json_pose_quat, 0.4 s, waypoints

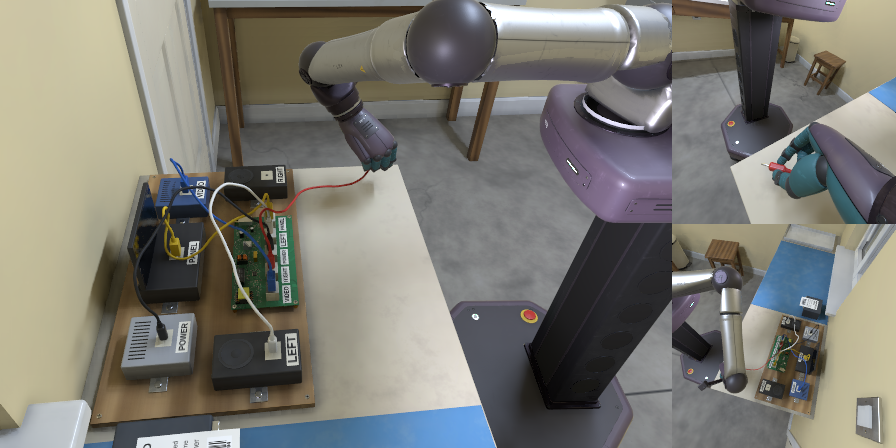R 404 -145 56, -18 -33 -93, -65 75 -14, 1, tips 16 35 124, 16 57 126, 6 45 63, -10 43 56, -22 42 51. Base. Camera 545 690 656, -5 -74 -68, -100 4 3
{"arm": {"position": [0.404, -0.145, 0.056], "rotation": [0.144, 0.333, -0.923, 0.127], "gripper": 0.001, "thumb": [0.016, 0.035, 0.124], "index": [0.016, 0.057, 0.126], "middle": [0.006, 0.045, 0.063], "ring": [-0.010, 0.043, 0.056], "little": [-0.022, 0.042, 0.051]}, "base": [0.000, 0.000, 0.000]}

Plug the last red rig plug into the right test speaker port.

{"arm": {"position": [0.457, -0.135, 0.092], "rotation": [-0.221, 0.221, -0.946, 0.086], "gripper": 0.000, "thumb": [0.017, 0.044, 0.121], "index": [0.018, 0.047, 0.122]}}
